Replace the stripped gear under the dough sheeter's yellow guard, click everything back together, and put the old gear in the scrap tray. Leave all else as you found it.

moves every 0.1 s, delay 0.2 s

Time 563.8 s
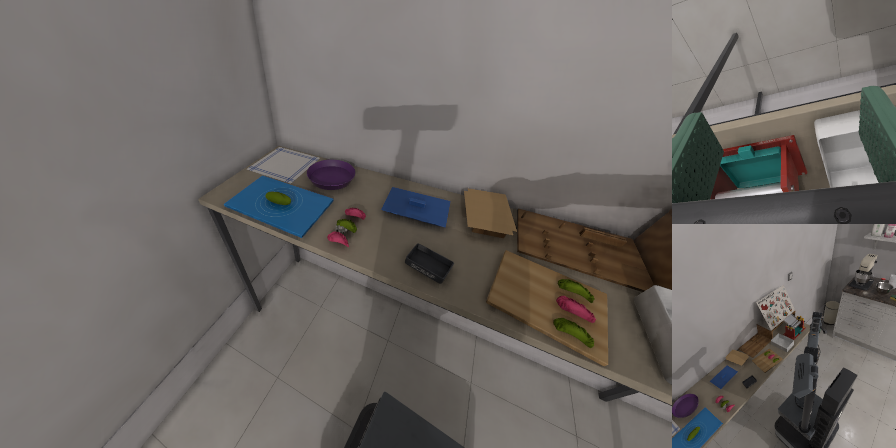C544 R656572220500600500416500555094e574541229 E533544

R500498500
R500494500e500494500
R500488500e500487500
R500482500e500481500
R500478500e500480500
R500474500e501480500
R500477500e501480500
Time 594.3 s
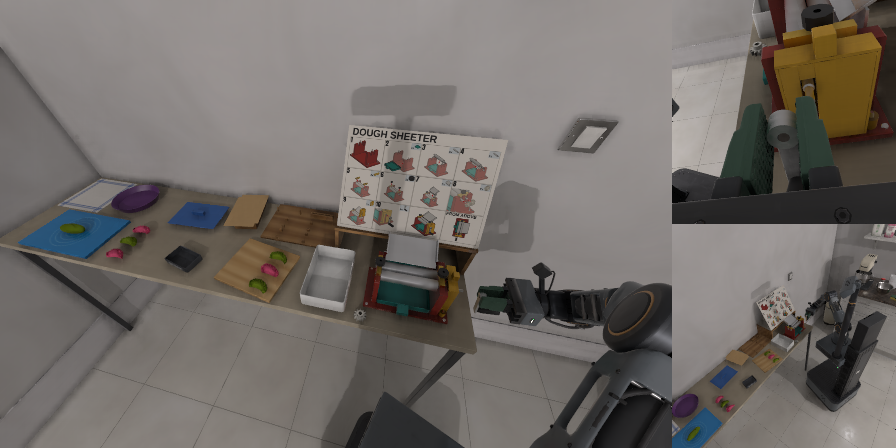C544 R591638327405524522523500597019e595565273 E533544

R493490488495500482500
R490492490496500482500
R486495493496500482500
R481497495495499482500
R476499497495499482500
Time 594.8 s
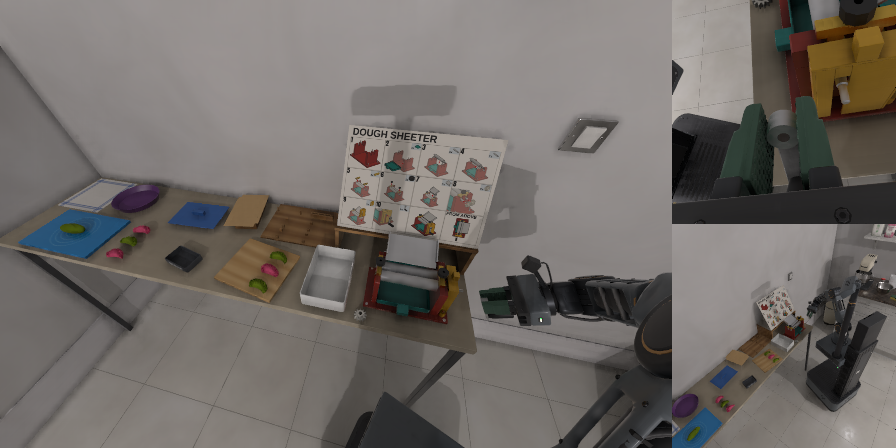C544 R587633321419555519523501597019e582551263 E533544

R472500499496500482500
R469501500496500482500
R469502501496500482500
R469502501496500482500
R469502501496500482500
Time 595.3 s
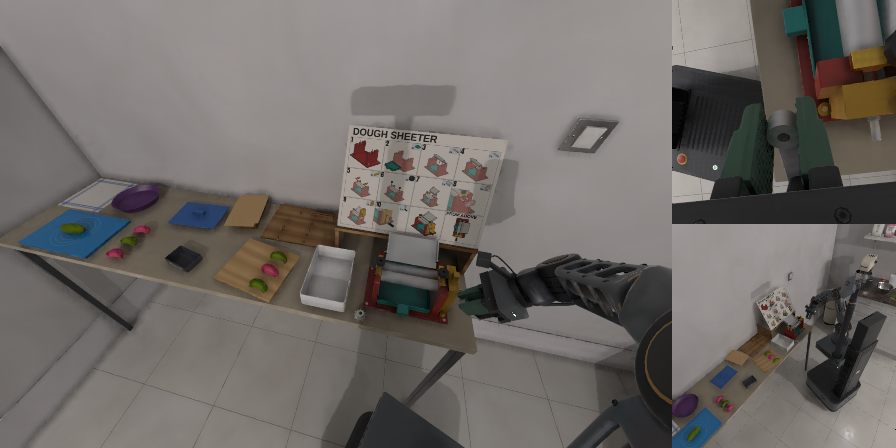C544 R573633320442580513523501597019e566543254 E533544

R469502501496500482500
R468504502496500482500
R466507501495500482500
R464515502495500483500
R463523503496500484500
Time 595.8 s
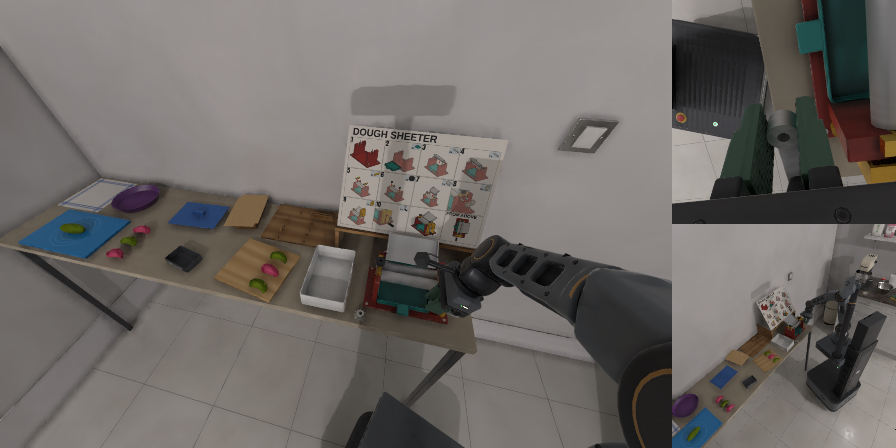C544 R555636321472596506523501597019e556540249 E533544

R465531503497500485500
R471537503498500488500
R482543503499501493500
R494544503
R500536501500500500500
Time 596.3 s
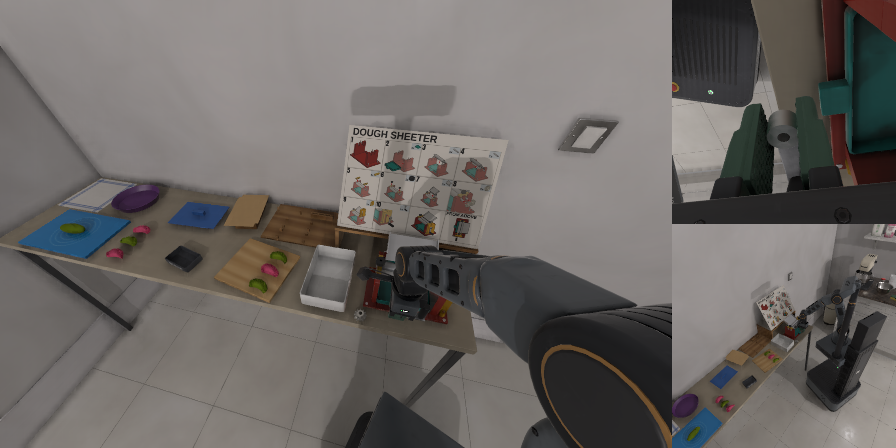C544 R537651323499600499523501597019e548545263 E533544

R501526500
R501516499
R501509499
R501504500
hold
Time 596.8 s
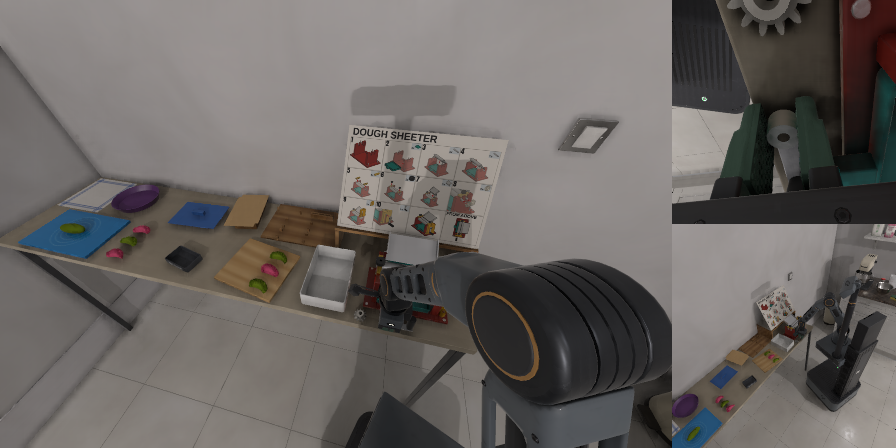C544 R537667323500600499523501597019e546550272 E533544

hold
R500502499499500500515
R500501499499500500509
hold
hold
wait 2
